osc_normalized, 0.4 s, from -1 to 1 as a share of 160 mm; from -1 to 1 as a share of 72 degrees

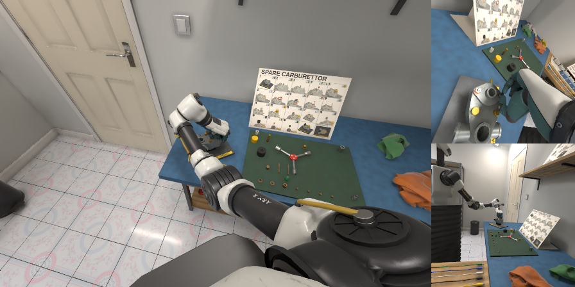R 540 -282 102, 1 1 -100, -33 -94 -1, 0, tips 17 36 106, 19 56 108, 6 43 69, -10 40 62, -21 40 56. Base. Head -26 49. Camera 67 -36 694, 58 -28 -76, -43 -90 0

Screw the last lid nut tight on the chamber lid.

[0.003, -0.002, -0.004, -0.006, 0.001, -0.048, 0.96, -0.007, -0.049, 0.012, -0.006, 0.051, 0.013, 0.000, 0.000, 0.008, 0.000, -0.009, 0.008, -0.003, -0.008, 0.000, 0.000, 0.000, 0.000, 0.000, 0.000]
